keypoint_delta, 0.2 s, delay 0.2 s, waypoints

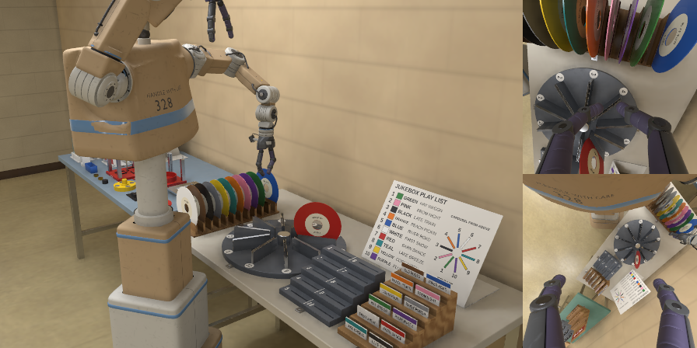R -115 90 1571, 14 99 -4, 30 0 95, 126, tips 0 -74 146, 0 74 147. L 12 645 2011, -2 100 -5, 63 5 77, 19, tips 0 18 146, 0 -17 147. Base. Camera 880, 0 31 95, 100 1 0

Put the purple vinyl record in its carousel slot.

R500500501499500499499500499 L442514583504501500488500503t500499499i500499499 B500500500
